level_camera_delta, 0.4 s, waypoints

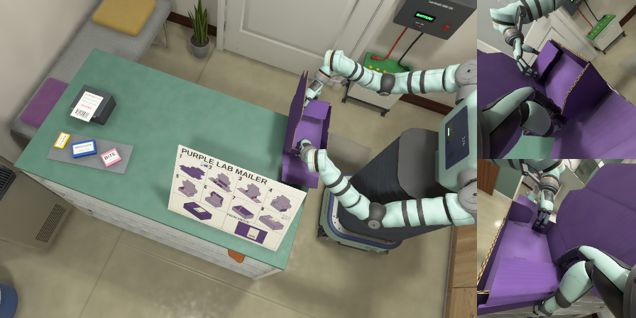R 374 1159 720, 0 99 -17, -76 -11 -64, 71, tips 12 -4 104, 18 78 106, 3 82 105. L 330 1185 518, -17 98 3, -4 2 -100, 0, tips 5 -35 102, 18 -42 104, 4 -46 106. Base. Camera 2101, 7 92 38, 100 -8 0

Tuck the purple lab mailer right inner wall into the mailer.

R500502499500500499477t501513501i500495500m500496500 L499504500499502500500t506469481i497526483m500503499 B500500500
